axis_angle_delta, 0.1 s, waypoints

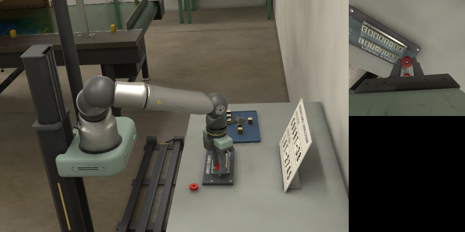R 494 -175 63, 0 0 -100, 57 -82 0, 28. Base. Camera 596 -1552 977, -15 87 -46, 99 12 -9

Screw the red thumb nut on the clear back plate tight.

position: 0.0 0.0 0.0; rotation: 0.00 0.00 -1.00 39.0; gripper: 0.0
base: 0.0 0.0 0.0
